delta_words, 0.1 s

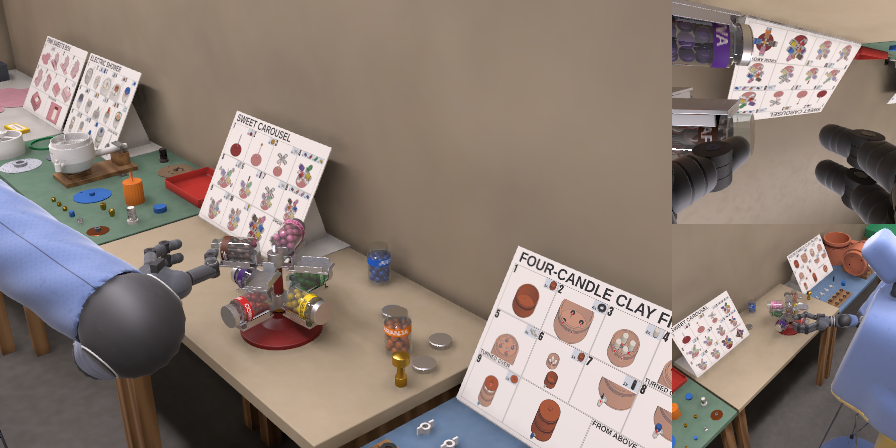R -319 727 1495, 28 3 96, -96 -1 28, 52, tips 0 -38 176, 15 37 178, -15 37 178. Base. Camera 899, -2 41 91, 100 5 0

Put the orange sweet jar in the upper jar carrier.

R right 5 up 4 near 7 open 1t500500500i500500500m500500500 B500500500
